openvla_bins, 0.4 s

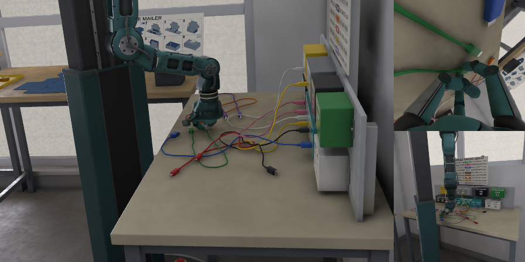R 29 -9 1675, -6 52 85, -18 -84 51, 23, tips 0 29 107, 14 8 151, -13 7 150. Base. Camera 554, -7 -94 -33

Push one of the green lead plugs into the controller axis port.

140 94 100 131 164 142 15 128 128 128 128 128 128 128 128 128 128 128 128
